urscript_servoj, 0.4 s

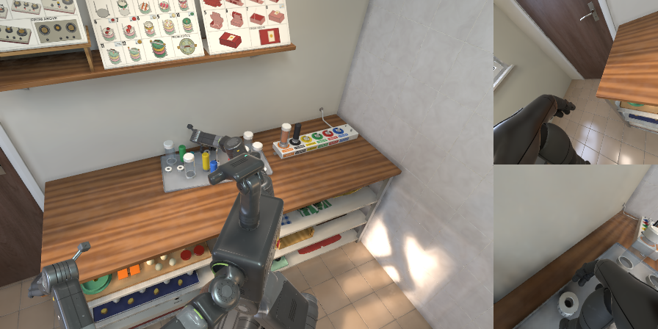R joints 78 56 -98 35 60 -70 119, 483 -730 865, 24 -14 -96, -52 -85 -1, 63, tips 15 8 124, 23 86 126, 6 86 126, -10 40 66, -22 39 60. L joints 118 66 -102 103 81 -70 38, 511 339 1109, 0 0 -100, -100 0 0, 96, tips 15 12 123, 21 -106 124, 4 -106 125, -13 -107 122, -28 -104 102. Torso joints 305. Base. Camera -138 580 2064, 20 -71 -68, -95 -30 4
servoj([1.3663, 0.9702, -1.7065, 0.6173, 1.0407, -1.2256, 2.0804]) # right
rq_move(88) # right
set_thumb([0.015, 0.008, 0.124]) # right
set_index([0.023, 0.086, 0.126]) # right
set_middle([0.006, 0.086, 0.126]) # right
set_ring([-0.010, 0.040, 0.066]) # right
set_little([-0.022, 0.039, 0.060]) # right
servoj([2.0616, 1.1580, -1.7727, 1.7928, 1.4082, -1.2273, 0.6711]) # left
rq_move(0) # left
set_thumb([0.015, 0.012, 0.123]) # left
set_index([0.021, -0.106, 0.124]) # left
set_middle([0.004, -0.106, 0.125]) # left
set_ring([-0.013, -0.107, 0.122]) # left
set_little([-0.028, -0.104, 0.102]) # left
set_torso([0.305])
set_base([0.000, 0.000, 0.0000])

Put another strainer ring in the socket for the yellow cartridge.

servoj([1.3096, 0.8758, -1.6835, 0.4517, 1.0702, -1.2097, 2.0838]) # right
rq_move(120) # right
set_thumb([0.015, 0.014, 0.124]) # right
set_index([0.023, 0.080, 0.126]) # right
set_middle([0.006, 0.079, 0.126]) # right
set_base([0.000, 0.000, 0.0002])
